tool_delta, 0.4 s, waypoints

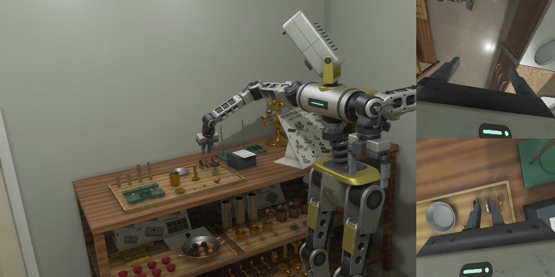R -71 678 2082, -18 91 38, 91 0 42, 22. L 420 475 1101, 0 100 0, 41 0 -91, 110. Base. Camera 774, -2 28 96, 100 9 0

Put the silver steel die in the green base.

R479499539500500500500 L500500500 B500500500
